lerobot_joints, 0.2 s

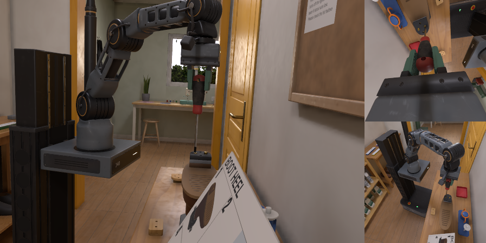R joints 32 31 58 0 91 57, 509 -277 376, 0 -1 -100, -100 -3 0, 31. Torso joints 505. Base. Camera 637 -1035 390, -21 97 -14, 97 22 5
{"j1.pos": 31.6, "j2.pos": 30.5, "j3.pos": 58.3, "j4.pos": -0.2, "j5.pos": 90.8, "j6.pos": 56.6, "grip.pos": 33, "t1.pos": 505.4, "forward.pos": 0.0, "left.pos": 0.0, "turn_left.pos": 0.0}

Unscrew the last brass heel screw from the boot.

{"j1.pos": 31.5, "j2.pos": 30.7, "j3.pos": 58.0, "j4.pos": -0.2, "j5.pos": 90.9, "j6.pos": 82.6, "grip.pos": 23, "t1.pos": 505.5, "forward.pos": 0.1, "left.pos": 0.0, "turn_left.pos": 0.0}
